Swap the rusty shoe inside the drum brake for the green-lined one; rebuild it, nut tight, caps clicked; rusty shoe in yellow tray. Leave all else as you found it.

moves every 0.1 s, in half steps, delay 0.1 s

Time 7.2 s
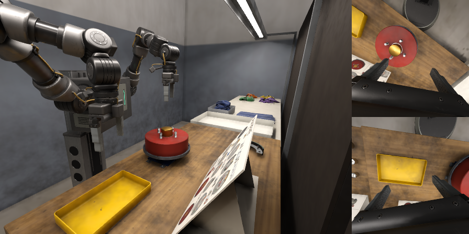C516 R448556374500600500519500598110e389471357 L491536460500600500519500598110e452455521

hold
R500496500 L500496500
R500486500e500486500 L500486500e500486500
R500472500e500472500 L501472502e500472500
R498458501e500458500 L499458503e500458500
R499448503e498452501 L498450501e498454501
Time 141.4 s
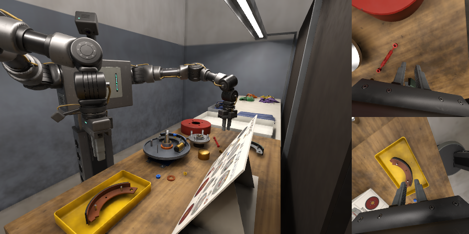C516 R443565364500600500432501574022e385477357 L581589496500600499592500538024e533502529

L504504495 B541500501
B551500502
B557500501
B560500501
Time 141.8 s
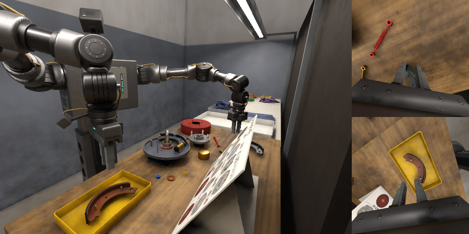C516 R458566350500600500432500573022e399477343 L595590482500600500592500538024e547502515

B556500501
B549500501
B540500500
B528500500
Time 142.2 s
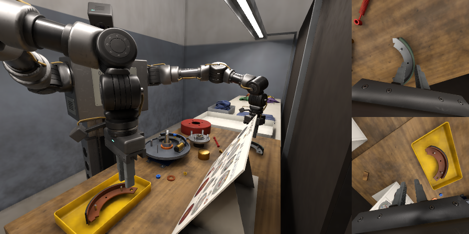C516 R473566335500600500432500573022e415477328 L611590467500600500592500539024e562502500

B512500500
hold
hold
hold
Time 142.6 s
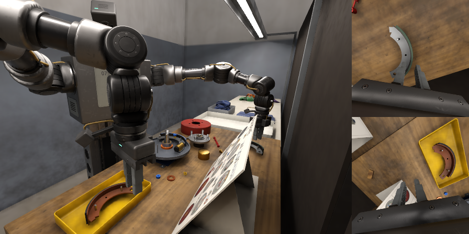C516 R475565334500600500432500573022e417477326 L612589466500600500592500539024e564502498

hold
hold
hold
hold
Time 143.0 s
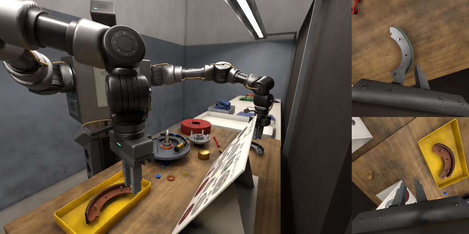C516 R475566333500600500432500573022e417477326 L613590465500600500592500539024e564502498

hold
hold
hold
L504502495
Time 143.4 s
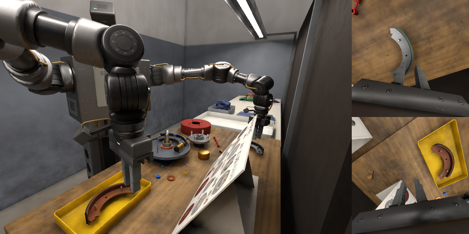C516 R475566333500600500432500573022e417477326 L613590465500600500592500539024e564502498

L505502492
hold
L501500497
hold
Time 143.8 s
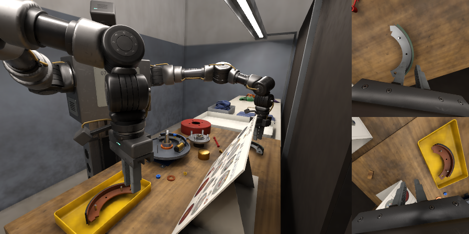C516 R475566333500600500432500573022e417477326 L613590464500600500592500539024e564503496

hold
hold
L504520502500502500500
L507538503
L504548502500502500500
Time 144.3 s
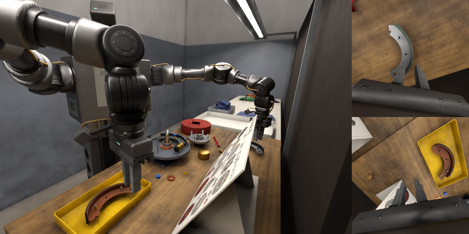C516 R475566333500600500432500573022e417477326 L614594464500600500593500538024e564505495

L502540499
L500526500
hold
hold
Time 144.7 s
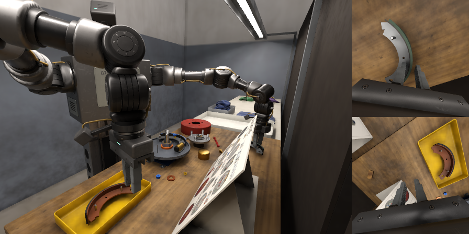C516 R475566333500600500432500573022e417477326 L614600464500600500593500537024e564509494

L500498500502500499476
L500500500
hold
hold
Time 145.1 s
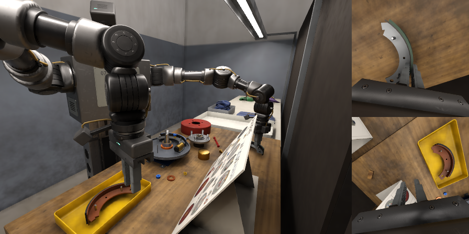C516 R475566333500600500432500573022e417477326 L614600464500600501593500537006e564509494

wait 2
L500478500
L500452500
L500420500
L494402499498502501500
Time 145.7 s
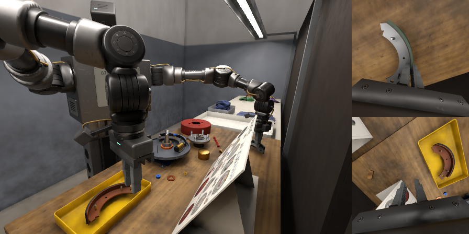C516 R475566333500600500432500573022e417477326 L615594464500600501593500537006e564504495

L486392493498508501500
L475398483500518500500e491432513
L452416467500534500500e488428515
L426438452501552502500e486436516
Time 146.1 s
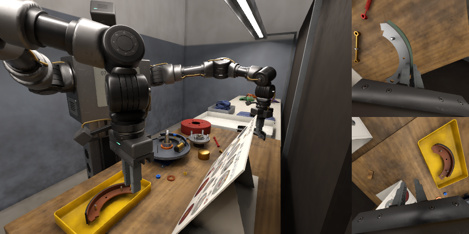C516 R475566333500600500432500573022e417477326 L610572461501600500597499525006e563490499

L408458442501564502500e489452512
L402468437501570502500
L402476437500570500500
L404478436498570501500e491468482
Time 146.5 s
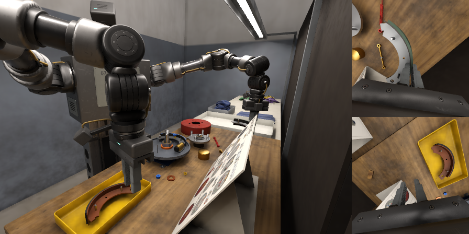C516 R475566333500600500432500573022e417477326 L591565449501600500598499479006e561483501

L403480434499570503500e485456469
L400478433501572502500e484456460
L400476433501572502500e485464455
L401476435501572502500e486470452
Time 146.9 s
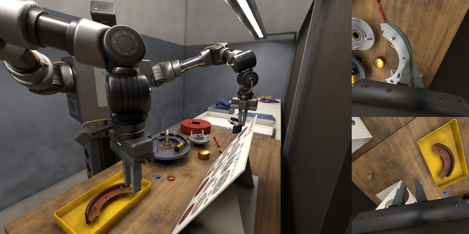C516 R475566333500600500432500573022e417477326 L571561437501600500576500435006e558475494

L404478436501570502500e481470445
L404478436500570500500e479470442
L403478434498570501500e476470437
L401476435500570500500e471470433
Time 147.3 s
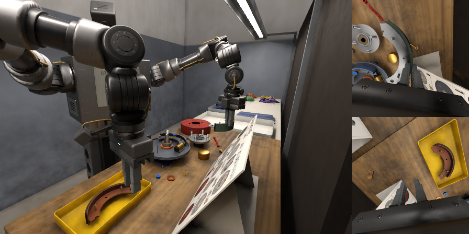C516 R475566333500600500432500573022e417477326 L554558425501600500542500409006e554469482

L401478435501570502500e466472429
L402478437501570502500e462472427
L405478437500570500500e458472427
L402478437500570500500e452474426
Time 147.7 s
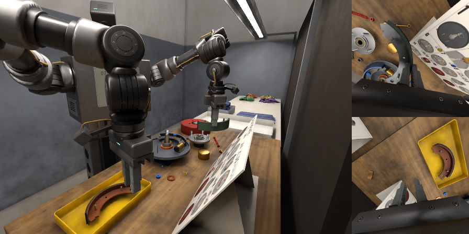C516 R475566333500600500432500573022e417477326 L532553411500600500487500401006e546463468

L402476437500570500500e447476425
L404476436500570500500e442476428
L412484440500566500500e448488431
L421496448500556500500
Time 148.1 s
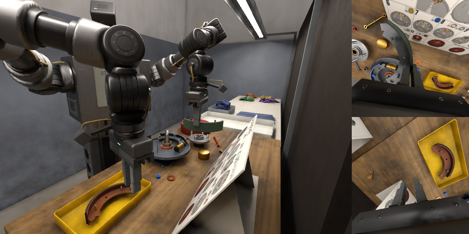C516 R475566333500600500432500573022e417477326 L515549400501600500447500415006e535459453

L451516468500536500500
L480528487
L497522499
L502508503498500501500
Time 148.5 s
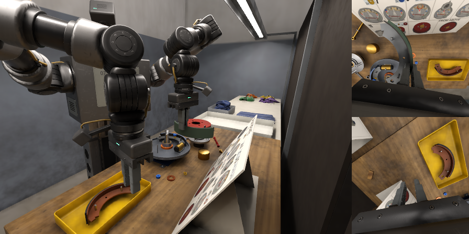C516 R475566333500600500432500573022e417477326 L506553394500600500430501429006e532462447

hold
L498498501
L497498499502500499500
hold
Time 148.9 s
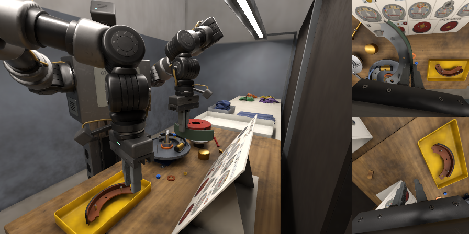C516 R475566333500600500432500573022e417477326 L506554394500600500430500429006e532462447

hold
B496500500
B486500499
B472500498
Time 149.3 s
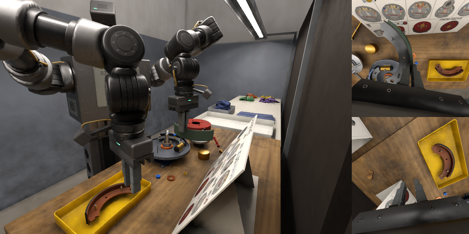C516 R475566333500600500432500573022e415477328 L506554395500600501430500429006e530462448

B458500498
B448500497
B442500497
B440500497
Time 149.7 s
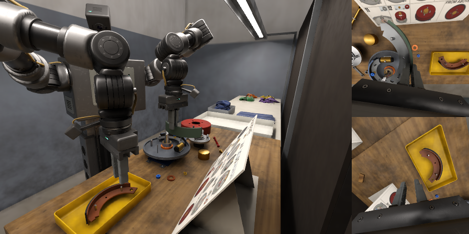C516 R457566349500600500433500574022e399477342 L489553410500600500429500429006e516462462

B444500497
B451500497
B463500498
B477500499
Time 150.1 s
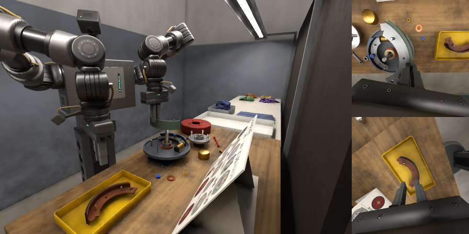C516 R441565364500600500433500574022e384477357 L474553424500600500429500430006e501462476

hold
hold
hold
hold
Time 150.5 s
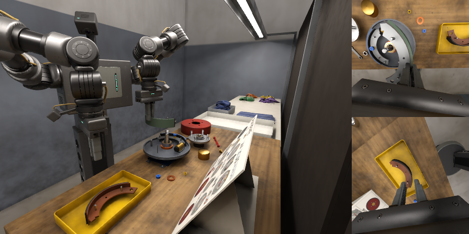C516 R440566365500600500433500574022e382477359 L472554425500600500429500430006e499462477

hold
hold
hold
hold
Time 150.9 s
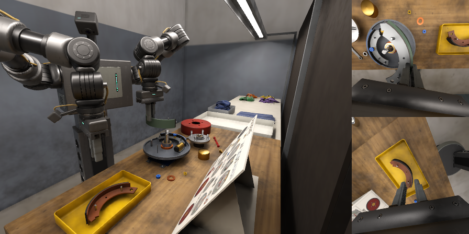C516 R440566365500600500433500574022e382477359 L472553426500600500429500430006e499462477

L502516499
L500534500
L499548503500502500500
L499554503
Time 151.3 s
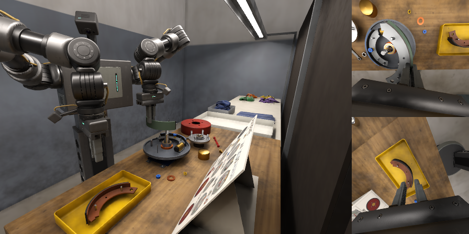C516 R440566365500600500433500574022e382477359 L473559425500600500428500430006e500466475

L501558502
L501560502500502500500
L500558500
L498554501499502498500
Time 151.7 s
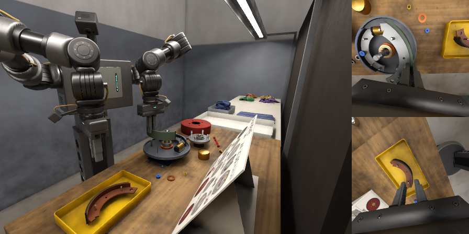C516 R440566365500600500433500574022e382477359 L473570426499600500428500431006e503474472

L499546503499502498500
L499534503
L500518500
L500504500
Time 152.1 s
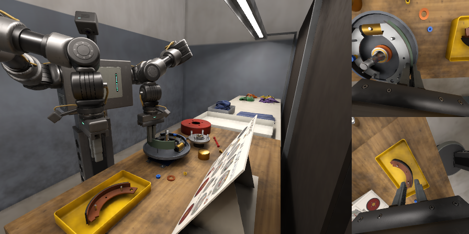C516 R440566365500600500433500574022e382477359 L473580426500600500427500432006e503480470

hold
hold
L499500503e497494499
L499502503
hold
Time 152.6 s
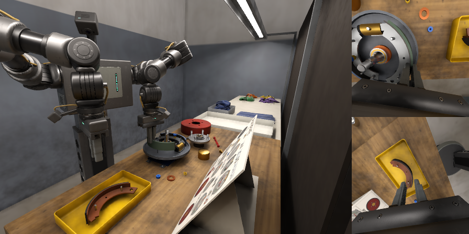C516 R440566365500600500433500574022e382477359 L473580426500600500427500432006e503479470

L498500501
L498506501
L498514501
L500518500
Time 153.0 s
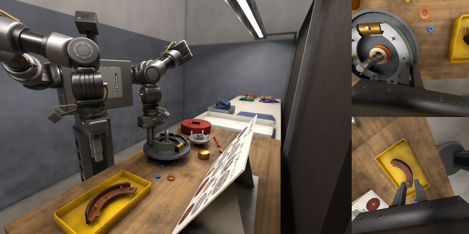C516 R440566365500600500433500574022e382477359 L472582426500600500427500432006e503481469

L500518500
L500516500
L500516500
L500514500
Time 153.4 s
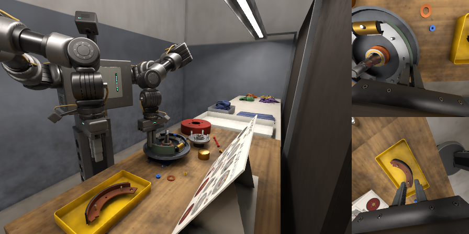C516 R440566365500600500433500574022e382477359 L473585426500600500427500432006e504484468

L500512500
L500506500
hold
hold
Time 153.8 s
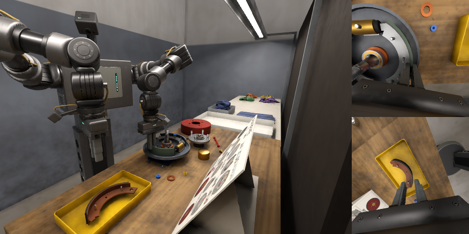C516 R440566365500600500433500574022e382477359 L473587426500600500427500432006e504485468

L499502503501500502516
hold
hold
hold
L500500500
